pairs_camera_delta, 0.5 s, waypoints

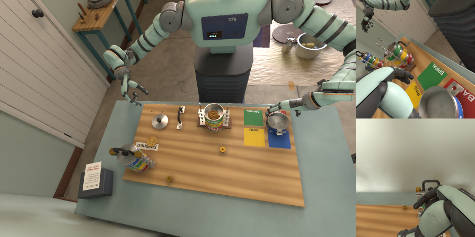R -145 -81 692, 80 52 28, -39 82 -41, 31, tips 13 9 105, 13 69 106, 5 37 62. L 429 -17 703, 19 47 86, 97 6 -24, 81, tips 13 16 100, 18 -95 101, 4 -96 102. Base. Camera 775, -19 -47 -86

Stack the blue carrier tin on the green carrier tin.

R: position x=+0 y=+0 z=+0 grip=-1 thumb thumb_x=+0 thumb_y=+0 thumb_z=+0 index index_x=+0 index_y=+0 index_z=+0 middle middle_x=+0 middle_y=+0 middle_z=+0 | L: position x=+9 y=+22 z=+42 rotation rx=+0.5 ry=+0.0 rz=-0.1 thumb thumb_x=+0 thumb_y=+0 thumb_z=+0 index index_x=+0 index_y=-1 index_z=+0 | base forward=+0 left=+0 turn_left=+0.0
